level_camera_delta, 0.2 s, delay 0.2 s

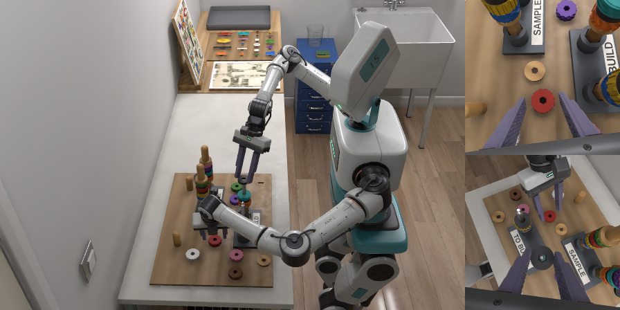R -2 1113 1279, -23 93 -30, -79 0 61, 43. L -114 1283 1158, -2 93 37, 100 0 5, 62. Base. Camera 1335, -2 62 78, 100 4 0

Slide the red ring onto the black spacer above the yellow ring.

R500536500500500500490 L500524501500501500460 B500500500
